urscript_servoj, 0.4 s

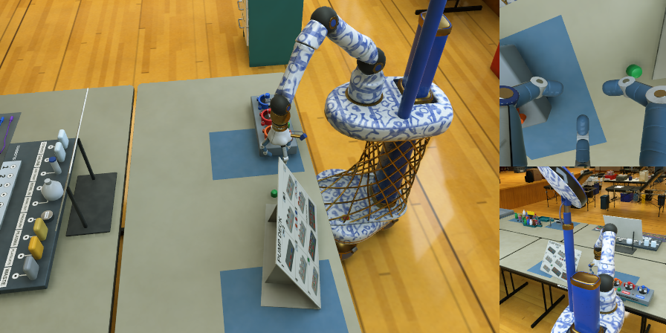R joints -15 41 21 102 -18 40 3, 466 253 901, -1 4 -100, 75 66 2, 56, tips 0 -35 137, 31 18 137, -31 18 137. Torso joints 579. Base. Camera 707 1480 2166, -7 -68 -73, -99 12 -1
servoj([-0.2561, 0.7131, 0.3700, 1.7734, -0.3120, 0.6971, 0.0559])
rq_move(155)
set_thumb([0.000, -0.035, 0.137])
set_index([0.031, 0.018, 0.137])
set_middle([-0.031, 0.018, 0.137])
set_torso([0.579])
set_base([0.000, 0.000, 0.0000])

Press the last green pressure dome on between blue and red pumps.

servoj([-0.3944, 0.9675, 0.4119, 1.4124, -0.3878, 0.7932, -0.0920])
set_thumb([0.000, -0.035, 0.136])
set_middle([-0.031, 0.018, 0.138])
